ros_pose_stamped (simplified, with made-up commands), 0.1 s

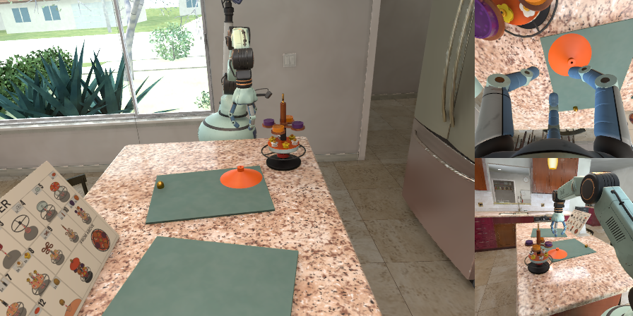R 49 -609 1130, 0 0 -100, -55 -83 0, 54, tips 0 -35 146, 30 18 146, -31 17 146. Base. Camera 71 -1911 1590, -5 91 -42, 100 2 -6
pose: {position: {x: 0.0486, y: -0.6095, z: 1.1295}, orientation: {x: -0.957, y: 0.290, z: 0.000, w: 0.002}}
gripper: {position: 0.0540}
thumb: {thumb_x: 0.0000, thumb_y: -0.0351, thumb_z: 0.1462}
index: {index_x: 0.0299, index_y: 0.0176, index_z: 0.1463}
middle: {middle_x: -0.0307, middle_y: 0.0174, middle_z: 0.1461}
base: {forward: 0.0000, left: 0.0000, turn_left: 0.000}

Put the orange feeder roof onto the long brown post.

pose: {position: {x: 0.0328, y: -0.6437, z: 1.0965}, orientation: {x: -0.952, y: 0.306, z: -0.001, w: -0.002}}
thumb: {thumb_x: 0.0000, thumb_y: -0.0356, thumb_z: 0.1461}
index: {index_x: 0.0300, index_y: 0.0177, index_z: 0.1462}
middle: {middle_x: -0.0314, middle_y: 0.0179, middle_z: 0.1461}
base: {forward: 0.0002, left: 0.0000, turn_left: 0.000}
